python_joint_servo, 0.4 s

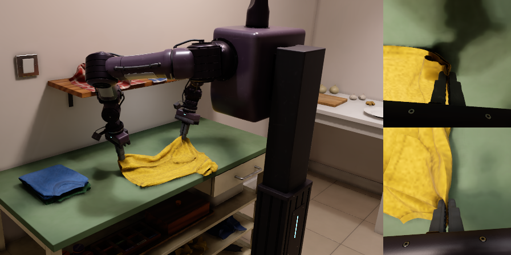R joints 86 38 -119 82 -47 9 42, 528 -180 854, 4 24 -97, 100 6 5, 4. L joints 82 38 -113 81 -49 6 39, 534 171 853, 6 -24 -97, 99 -7 8, 4. Torso joints 808. Base. Camera -639 1050 1492, 63 -70 -33, -73 -68 4
right.servo_j([1.498, 0.664, -2.075, 1.428, -0.814, 0.161, 0.731])
right.gripper.move(0.004)
left.servo_j([1.432, 0.665, -1.969, 1.407, -0.862, 0.105, 0.680])
left.gripper.move(0.004)
torso.move(0.808)
base.move(0.000, 0.000, 0.000)

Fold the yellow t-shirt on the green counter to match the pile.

right.servo_j([1.561, 0.775, -2.036, 1.578, -0.866, 0.149, 0.773])
right.gripper.move(0.000)
left.servo_j([1.488, 0.787, -1.925, 1.575, -0.922, 0.092, 0.740])
left.gripper.move(0.001)
